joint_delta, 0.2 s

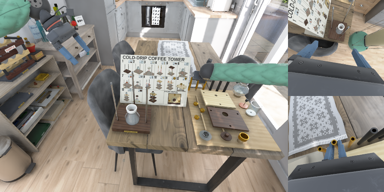R joints 92 60 -112 102 38 -55 83, 893 -446 105, 68 -20 -71, -29 -96 0, 13. L joints 91 55 -76 105 118 -83 -49, 737 203 379, -10 -52 -85, -98 19 1, 110. Torso joints 638. Base. Camera 148 -9 645, 75 -7 -66, -9 -100 0

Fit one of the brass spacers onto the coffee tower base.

R520510500520515490487495 B500500500
